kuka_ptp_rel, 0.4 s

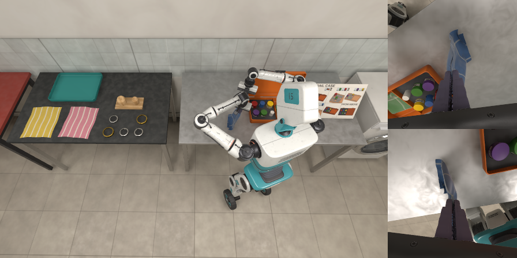R joints 101 13 -88 75 115 -92 -72, 453 14 244, -19 19 -96, -70 -72 -1, 3. L joints 104 37 -86 121 96 -83 41, 399 65 242, 20 -19 -96, 70 72 0, 3. Torso joints 388. Base. Camera -288 673 1530, 45 -17 -87, -36 -93 -1

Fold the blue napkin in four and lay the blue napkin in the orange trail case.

R: PTP_REL {A1 6.78, A2 5.86, A3 2.14, A4 6.59, A5 3.55, A6 -0.16, A7 19.07}
R: GRIP(5.6)
L: PTP_REL {A1 2.78, A2 -0.71, A3 6.69, A4 -8.96, A5 10.06, A6 -5.80, A7 -22.87}
L: GRIP(5.5)
